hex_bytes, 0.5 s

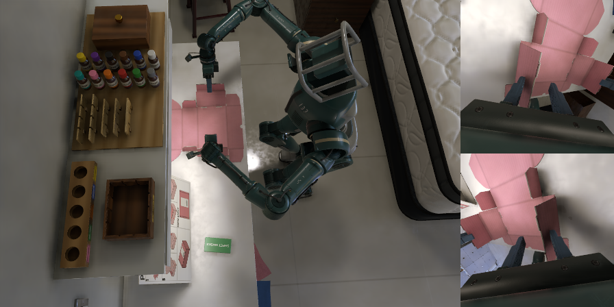R -80 1382 849, 3 88 -46, -5 47 88, 50. L -63 1382 559, -2 88 47, -5 -47 88, 49. Base. Camera 1514, 1 93 35, 100 -1 0

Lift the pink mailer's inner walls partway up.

8057858248008008008B17FE88A81E8008008008E3800800800
